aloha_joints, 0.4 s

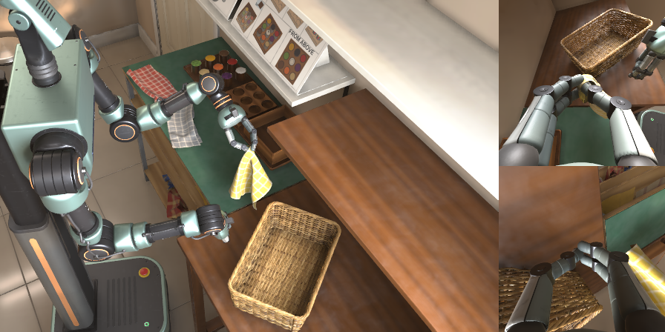R joints -1 -4 103 21 -88 -92, 469 -117 81, 24 43 -87, -10 90 41, 0, tips 0 -6 144, 12 2 146, -12 5 146. L joints 15 -4 104 41 -87 23, 572 53 263, 41 -70 -58, -91 -33 -25, 0, tips 0 6 146, 12 -5 147, -12 -5 147. Torso joints 800. Base. Camera 345 -1053 1484, 13 64 -76, 98 -17 3
[0.269, -0.075, 1.822, 0.712, -1.511, 0.396, 0.00, 0.000, 0.006, 0.146, 0.012, -0.005, 0.147, -0.012, -0.005, 0.147, -0.012, -0.073, 1.796, 0.370, -1.529, -1.600, 0.00, 0.000, -0.006, 0.144, 0.012, 0.002, 0.146, -0.012, 0.005, 0.146, 0.800, 0.000, 0.000, 0.000]

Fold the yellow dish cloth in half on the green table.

[0.213, 0.006, 1.790, 0.779, -1.455, 0.373, 0.00, 0.000, -0.010, 0.138, 0.012, 0.008, 0.141, -0.012, 0.009, 0.141, -0.012, -0.073, 1.796, 0.371, -1.529, -1.600, 0.00, 0.000, -0.006, 0.144, 0.012, 0.002, 0.145, -0.012, 0.004, 0.146, 0.800, 0.000, 0.000, 0.000]
